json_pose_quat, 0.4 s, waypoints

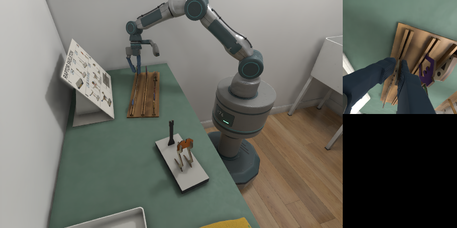R 485 -463 53, 18 29 -94, -84 54 0, 11. Camera 923 532 649, -43 -61 -66, -82 57 0
{"arm": {"position": [0.485, -0.463, 0.053], "rotation": [0.152, -0.472, 0.864, 0.083], "gripper": 0.011}}

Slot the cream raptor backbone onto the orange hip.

{"arm": {"position": [0.485, -0.463, 0.056], "rotation": [0.152, -0.476, 0.863, 0.082], "gripper": 0.000}}
